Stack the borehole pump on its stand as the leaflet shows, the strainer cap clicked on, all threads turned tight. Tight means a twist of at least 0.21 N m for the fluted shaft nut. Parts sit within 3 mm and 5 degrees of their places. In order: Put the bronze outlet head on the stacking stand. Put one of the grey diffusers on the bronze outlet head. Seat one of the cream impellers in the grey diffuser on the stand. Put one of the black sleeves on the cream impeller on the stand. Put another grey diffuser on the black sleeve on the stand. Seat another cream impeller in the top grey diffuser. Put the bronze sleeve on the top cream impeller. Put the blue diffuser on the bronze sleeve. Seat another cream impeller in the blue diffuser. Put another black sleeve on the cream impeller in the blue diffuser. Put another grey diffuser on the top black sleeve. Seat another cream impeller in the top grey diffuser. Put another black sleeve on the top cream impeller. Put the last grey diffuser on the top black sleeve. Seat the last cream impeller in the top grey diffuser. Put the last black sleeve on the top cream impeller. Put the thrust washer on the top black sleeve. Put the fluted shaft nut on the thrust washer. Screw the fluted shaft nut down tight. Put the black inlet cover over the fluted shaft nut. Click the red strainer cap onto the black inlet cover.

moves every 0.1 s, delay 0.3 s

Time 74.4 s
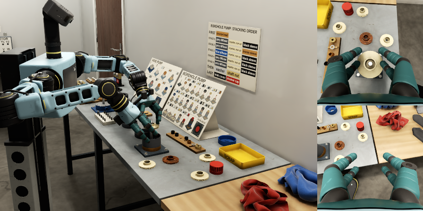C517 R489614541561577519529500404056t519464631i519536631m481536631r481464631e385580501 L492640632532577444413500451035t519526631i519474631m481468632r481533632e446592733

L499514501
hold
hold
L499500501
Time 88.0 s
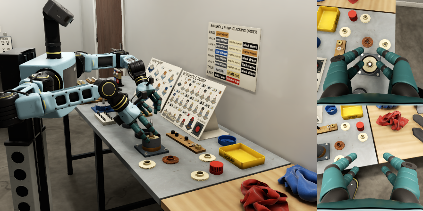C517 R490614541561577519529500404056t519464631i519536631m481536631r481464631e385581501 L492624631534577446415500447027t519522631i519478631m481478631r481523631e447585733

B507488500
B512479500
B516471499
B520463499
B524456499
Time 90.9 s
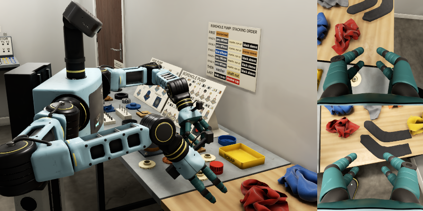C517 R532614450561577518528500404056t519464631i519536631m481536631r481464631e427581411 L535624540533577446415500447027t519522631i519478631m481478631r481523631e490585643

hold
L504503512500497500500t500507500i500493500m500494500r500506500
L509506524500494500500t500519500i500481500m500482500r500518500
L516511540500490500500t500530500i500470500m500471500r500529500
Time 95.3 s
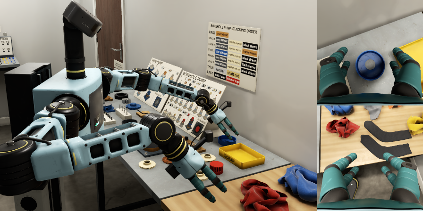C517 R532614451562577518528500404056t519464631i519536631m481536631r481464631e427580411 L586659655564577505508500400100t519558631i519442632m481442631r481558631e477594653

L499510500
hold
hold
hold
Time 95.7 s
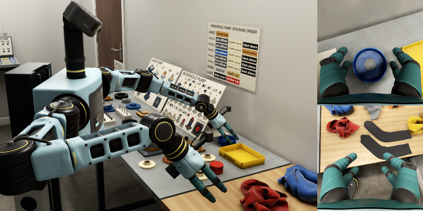C517 R532614450562577518528500404056t519464631i519536631m481536631r481464631e427580411 L586664654564577508512500401100t519558631i519442632m481442631r481558631e479595652

hold
Lm500507500r500494500
Lm500517502r500484502
Lm500517502r500482502
Lm500517501r500483501
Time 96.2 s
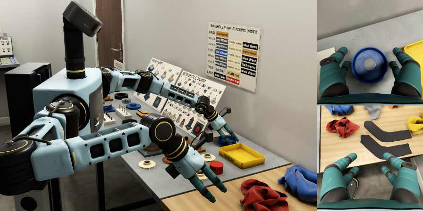C517 R532614450562577518528500404056t519464631i519536631m481536631r481464631e427580411 L586665654564577508512500401100t519558631i519442632m481442631r481558631e479596652

Lm500517501r500483501
Lr500483501
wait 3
L498491500
L498481500
L496465499
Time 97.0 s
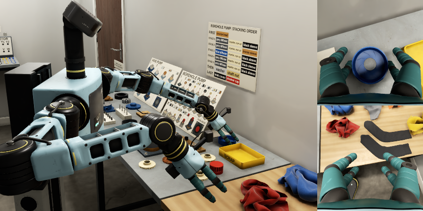C517 R532614450562577518528500404056t519464631i519536631m481536631r481464631e427580411 L586665654564577508512500401100t519558631i519442632m481450632r481549633e479596652

L493451497
L486439495
L478433493
L468434490
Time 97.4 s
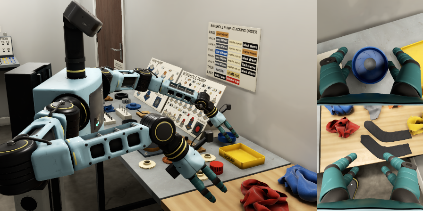C517 R532614451562577518528500404056t519464631i519536631m481536631r481464631e427580411 L585657654564577508512500401100t519558631i519442632m481450632r481549633e476592654

L459438488
L448446489
L439455491
L432465496
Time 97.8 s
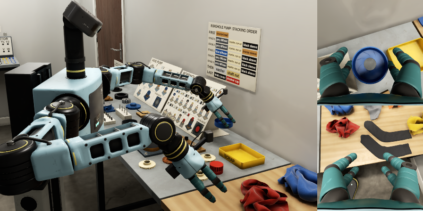C517 R532614451562577518528500404056t519464631i519536631m481536631r481464631e427580411 L577637652564576508512500401100t519558631i519442632m481450632r481549633e466586660

L428475500500499501500
L426483507e429494506
L427489511e427496500
L434493513e433499495
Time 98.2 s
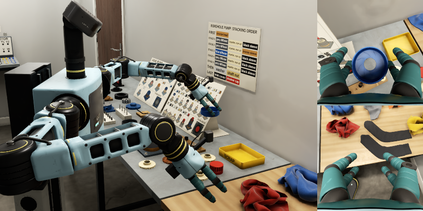C517 R532614451562577518528500404056t519464631i519536631m481536631r481464631e427580411 L557624650564576508513500401100t519558631i519442632m481450632r481549633e447582666

L446496511
L464498507
hold
hold
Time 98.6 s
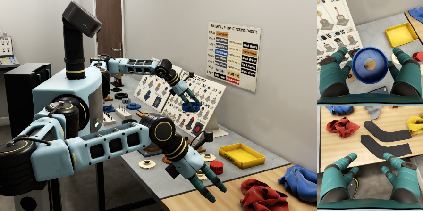C517 R532614451562577518528500404056t519464631i519536631m481536631r481464631e428581411 L536621654564576509513501401100t519558631i519442632m481450632r481549633e426581665

hold
hold
L498499500
B499500500
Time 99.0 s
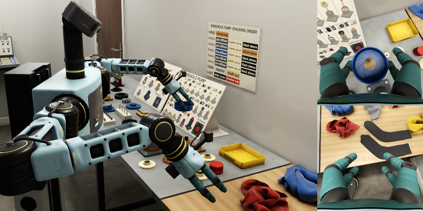C517 R532614450562577518528500404056t519464631i519536631m481536631r481464631e428581411 L531621655563577509513500401100t519558631i519442632m481450632r481549633e421581664

B493496500
B481489499
B469482499
B459476498
B453473498
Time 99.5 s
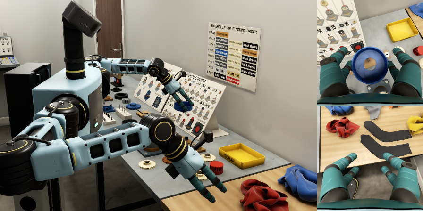C517 R531614450561577518528500404056t519464631i519536631m481536631r481464631e424581409 L530622654563577508513500401100t519558631i519442632m481450632r481549633e417581662

B451472498
B453473498
B460477499
B470483499
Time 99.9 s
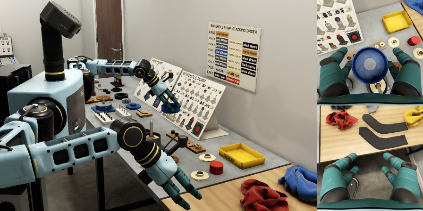C517 R509614439562576518528500404056t519464631i519536631m481536631r481464631e402581399 L510620643564577508513500401100t519558631i519442632m481450632r481549633e397581652

B483490499
hold
hold
hold
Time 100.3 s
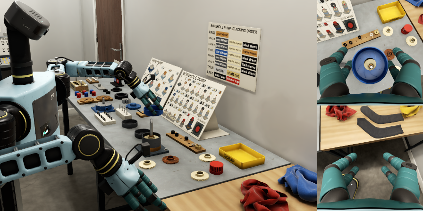C517 R492614430562576518527500404056t519464631i519536631m481536631r481464631e388581392 L493620634564577508512500401100t519558631i519442632m481450632r481549633e384581645

hold
hold
hold
hold
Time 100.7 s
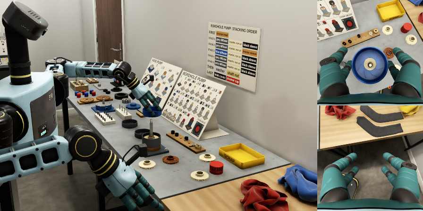C517 R494614431561577518527500404056t519464631i519536631m481536631r481464631e388581392 L495622635563577508512500401100t519558631i519442632m481450632r481549633e384581645

hold
hold
hold
L498499500
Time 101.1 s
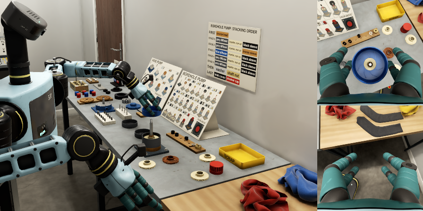C517 R493614430562577518527500404056t519464631i519536631m481536631r481464631e388581392 L494621634564577508512500401100t519558631i519442632m481450632r481549633e384581645

hold
hold
L499501500500504500500
L499502499500508500500
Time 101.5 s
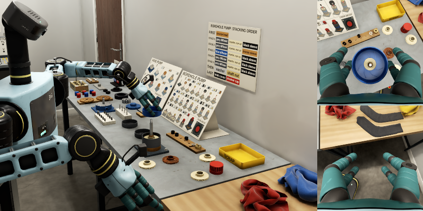C517 R493614430562577518527500404056t519464631i519536631m481536631r481464631e388581392 L494621634563577508512500401100t519558631i519442632m481450632r481549633e384581645

L498504499500513499500
L498505498500517499500
L498505498500517499500
L498505499500515500500
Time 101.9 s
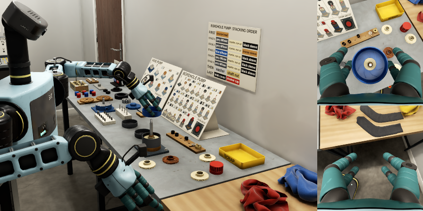C517 R493614430562577518527500404056t519464631i519536631m481536631r481464631e388581392 L494622634564577505507500400100t519558631i519442632m481450632r481549633e383581645

L498503499500510500500
hold
hold
hold
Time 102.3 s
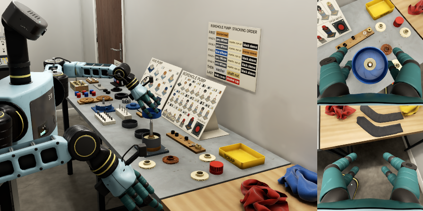C517 R493614430562577518527500404056t519464631i519536631m481536631r481464631e388581392 L494624634564577494490500401100t519558631i519442632m481450632r481549633e382581645

hold
hold
L499511500
L498524500
L498540500
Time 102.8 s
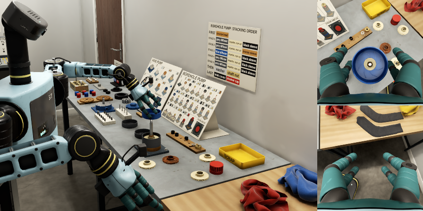C517 R493614430562577518527500404056t519464631i519536631m481536631r481464631e388581392 L494624633564577491487500401100t519558631i519442632m481450632r481549633e382581645

L498549500e505502502
L498550499e509502502
L498544499e508504503
L497533499
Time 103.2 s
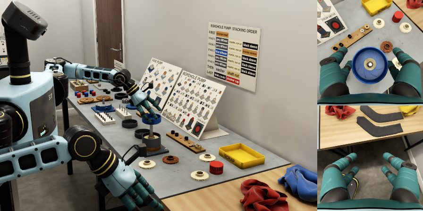C517 R493614430562577518527500404056t519464631i519536631m481536631r481464631e388581392 L494634633564577492487500401100t519558631i519442632m481450632r481549633e383581645

L498523500
L498513500
hold
hold
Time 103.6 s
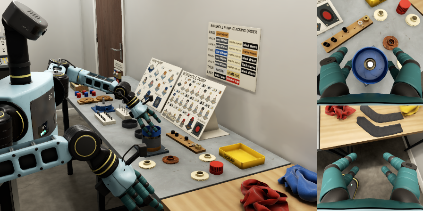C517 R493614430562577518527500404056t519464631i519536631m481536631r481464631e388580392 L494646633564577491487500401100t519558631i519442632m481450632r481549633e386582645

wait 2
Lm500496501r500504501
Lm500498501r500502501
hold
Lm500497501r500503501
Lm500495500r500505500
Lm500493499r500508499
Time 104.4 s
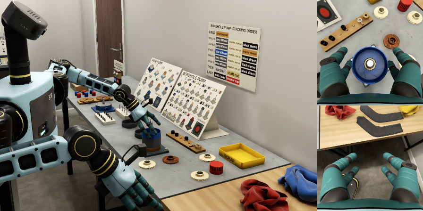C517 R493614430562577518527500404056t519464631i519536631m481536631r481464631e388580392 L493648633564577492487500401100t519558631i519442632m481448633r481552634e386582645

Lm500491498r500509498
Lr500507498
hold
hold
L499487500t500488500i500510499m500510499r500490499
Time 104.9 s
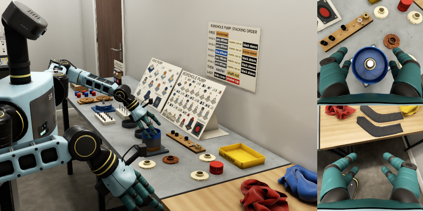C517 R493614430562577518527500404056t519464631i519536631m481536631r481464631e388580392 L493648633564577492487500401100t519558631i519442632m481440632r481560633e386582645

L499473499500501500500
L499456495500503500500t500488500i500510499m500510499r500490499
L498445488500505500500t500488500i500511500m500511500r500490500
L497442477500510500500t500495500i500512500m500512500r500489500
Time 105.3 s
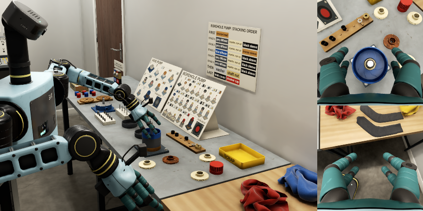C517 R493614430562577518527500404056t519464631i519536631m481536631r481464631e388580392 L493645633564577491486500401084t519549631i519448631m481444631r481555632e385581645

L496448466500515500500t500495500i500506500m500512500r500488500e497504500
L495467456500520500500t500496500i500505500m500510500r500489500
L494489451499522500500i500504500m500505500r500496500
L494514449499523500500t500499500i500501500m500501500r500500499
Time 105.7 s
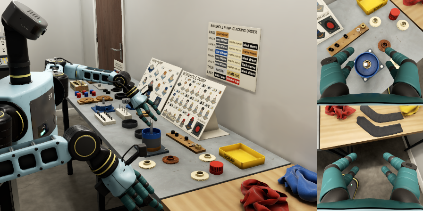C517 R493614430562577518527500404056t519464631i519536631m481536631r481464631e388580392 L493628627562577486478500402064t519540631i519460631m481457631r481544631e383581645

L494534451499522500500t500493499i500511499m500510499r500490499
L494548456500520499500t500499500i500501500m500502500r500497500
L495556461500518499500t500501500
L494559464500517500500
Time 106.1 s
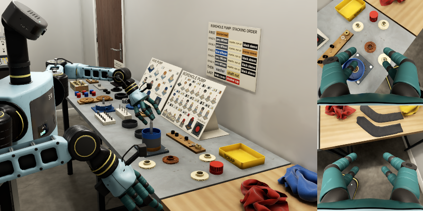C517 R493614430562577518527500404056t519464631i519536631m481536631r481464631e388580392 L491631610556577470453500412052t519534631i519466631m481465631r481536631e386582645

L494559467499515500500
L495553472499513500500r500501500
L495544477500510500500
L496528485
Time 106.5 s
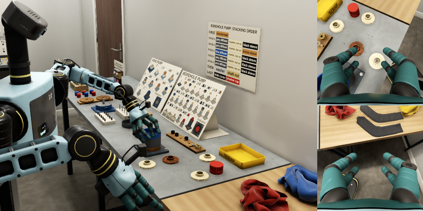C517 R493614430562577518527500404056t519464631i519536631m481536631r481464631e388580392 L490647599551577461439500421057t519537631i519464631m481464631r481536631e394582647

L497515492500503500500
hold
L499501499500501500500
hold
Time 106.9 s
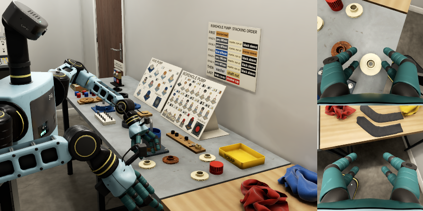C517 R493614430562577518527500404056t519464631i519536631m481536631r481464631e388580392 L489659593547577456432500426057t519537631i519463631m481464631r481536631e401583647

hold
hold
L499505501500503500500
L498512502500505500500
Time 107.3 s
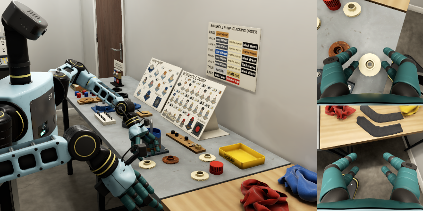C517 R493614430562577518527500404056t519464631i519536631m481536631r481464631e388580392 L489659593547577456432500427057t519537631i519463631m481464631r481536631e401583647

L498516502500507500500
L498518502500506499500
L499516501
L499513500500502500500
L499508500
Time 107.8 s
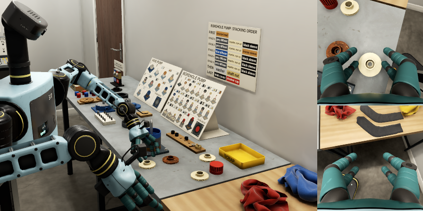C517 R493614430562577518527500404056t519464631i519536631m481536631r481464631e388580392 L489663593544577453427500431057t519537631i519463631m481464631r481536631e403584647

hold
hold
hold
hold
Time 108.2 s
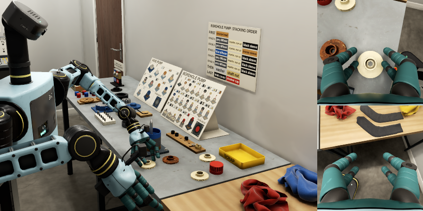C517 R493614430562577518527500404056t519464631i519536631m481536631r481464631e388580392 L489666593543576452426500433057t519537631i519463631m481464631r481536631e405585647

L499499500t500489500i500511500m500511500r500489500
L499497500t500493499i500511499m500511499r500489499
Lt500482496i500527493m500528493r500472493
Lt500475491i500538484m500541483r500459483
Lt500475491i500536482m500545479r500454479
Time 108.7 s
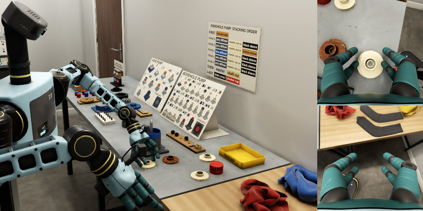C517 R493614430562577518527500404056t519464631i519536631m481536631r481464631e388580392 L489666593543577452426500433044t519530631i519470631m481467631r481533631e405585647

Lt500487495i500520489m500544480r500456480
Lt500516507i500476510m500509500r500492500
L499498500i500474510m500510499r500490499
L499492500i500477509m500511499r500489499
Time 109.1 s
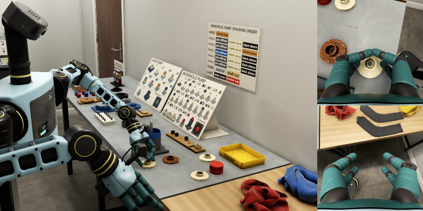C517 R493614430562577518527500404056t519464631i519536631m481536631r481464631e388580392 L489666593543577452426500433000t519510625i519499621m481467631r481533631e405584647

L499484501m500513498r500487498
L500473504500498500500m500514498r500486498e484498499
L500463508500495500500m500516498r500484498e477497500
L501454517500489500500m500517497r500483497e470497499
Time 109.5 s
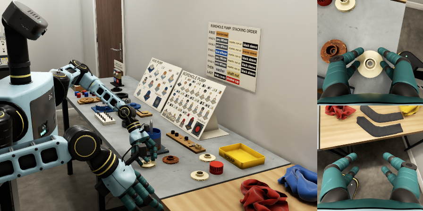C517 R493614430562577518527500404056t519464631i519536631m481536631r481464631e388580392 L489664594543577452426500433033t519525631i519476631m481467632r481533632e404584647

L502448525500484500500m500518497r500482497
L502446531500480500500m500519496r500480496
L503447534500478500500m500521496r500479496
L503449535500477500500m500522495r500478495
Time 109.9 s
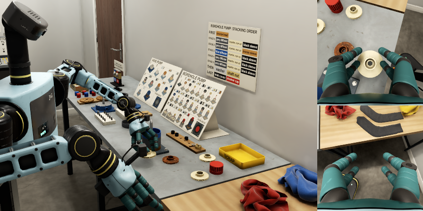C517 R493614430562577518527500404056t519464631i519536631m481536631r481464631e388581392 L489651598547577457433500426035t519526631i519475631m481467632r481533632e395583647

L503452536500476499500m500523495r500476495
L503454536500476499500m500525494r500475494
L503458536500476499500m500526493r500474493e485501497
L503466536500476500500m500527493r500473493
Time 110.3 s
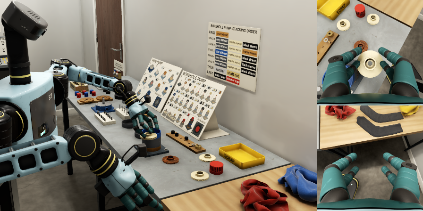C517 R493614430562577518527500404056t519464631i519536631m481536631r481464631e388581392 L491635609556577470453500412035t519526631i519475631m481467632r481533632e386581646

L503476537500476500500m500528492r500471492
L502489536500477500500m500530491r500470491
L502499534500478500500m500531491r500469491
L502505530500480500500m500532490r500468490
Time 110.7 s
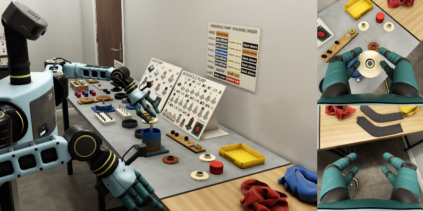C517 R493614430562577518527500404056t519464631i519536631m481536631r481464631e388581392 L492623621562577486478500402035t519526631i519475631m481467632r481533632e383581645

L501506525501484499500m500533489r500467489
L501505516501489499500m500534488r500466488
Lm500535487r500465487
L499501503m500536487r500464487
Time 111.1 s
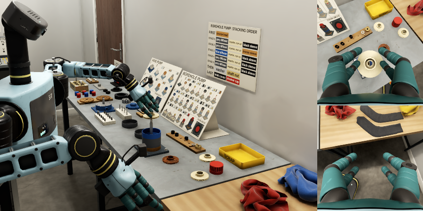C517 R493614430562577518527500404056t519464631i519536631m481536631r481464631e388581392 L493624632564577500500500400035t519526631i519475631m481467632r481533632e382580645

Lm500537486r500463486
Lm500538485r500462485
Lm500539484r500461484
L499500500m500540483r500460483
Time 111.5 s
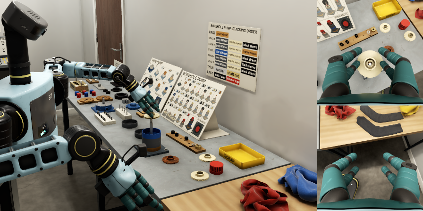C517 R493614430562577518527500404056t519464631i519536631m481536631r481464631e388581392 L493624634565576504505500400035t519526631i519475631m481467632r481533632e382580644

L498505500m500541483r500459483
L497511499m500542483r500458483
L497515499m500543482r500458482
L498516499r500457482
L499516500m500544482
L499517500m500544481r500456481
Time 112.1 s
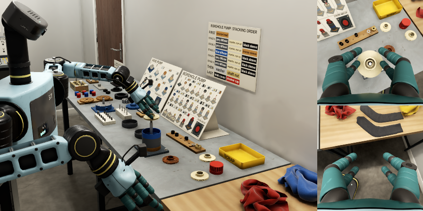C517 R493614430562577518527500404056t519464631i519536631m481536631r481464631e388581392 L493627634564576504505500400035t519526631i519475631m481467632r481533632e382580644

L499520500e503503501
L498523500
L499525500
L499526500
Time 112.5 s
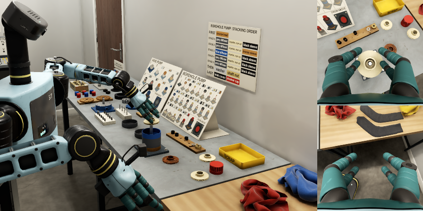C517 R493614430562577518527500404056t519464631i519536631m481536631r481464631e388581392 L493634634564576504505500400035t519526631i519475631m481467632r481533632e383580645

L499522500
L499517500
L499510500
hold
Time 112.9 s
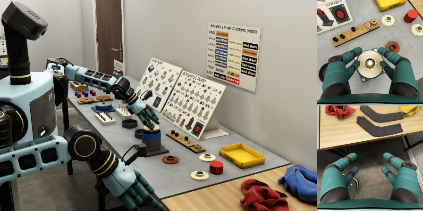C517 R493614430562577518527500404056t519464631i519536631m481536631r481464631e388581392 L493641634565576504505500400035t519526631i519475631m481467632r481533632e384580645

hold
hold
hold
Lm500499500r500501500
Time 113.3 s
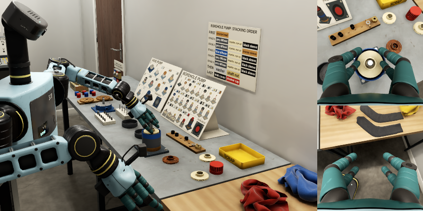C517 R493614430562577518527500404056t519464631i519536631m481536631r481464631e388581392 L493644634565576504505500400035t519526631i519475631m481467632r481533632e385580645

Lm500492500r500508500
Lm500489500r500511500
Lm500491500r500509500
Lm500499499r500502499
Lm500500499r500500499
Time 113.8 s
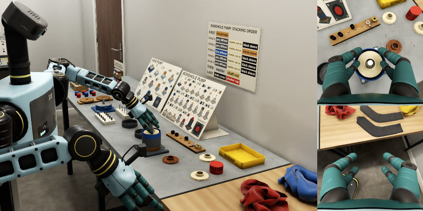C517 R493614430562577518527500404056t519464631i519536631m481536631r481464631e388581392 L493644634565576504505500400035t519526631i519475631m481462632r481537632e385580645

Lm500502498r500499498
Lm500502499r500498499
Lm500501500
Lr500500501
hold
Lr500501500
hold
Lm500499500
L499497500t500496500i500503500m500506500r500494500
L500487501m500512500r500488500
L501473503m500512500r500488500
L506457508m500504500r500495500e499501499
